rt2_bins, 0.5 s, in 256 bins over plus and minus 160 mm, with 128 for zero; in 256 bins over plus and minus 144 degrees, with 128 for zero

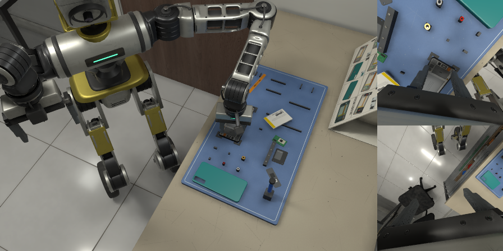R 359 -183 382, 0 0 -100, 0 100 0, 110. L 360 308 44, 0 0 -100, -53 -85 0, 54. Base. Camera 910 -45 1059, -52 19 -83, 40 92 -4

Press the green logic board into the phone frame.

0 128 128 128 128 128 128 0 151 164 128 128 128 172 130 128 128 128
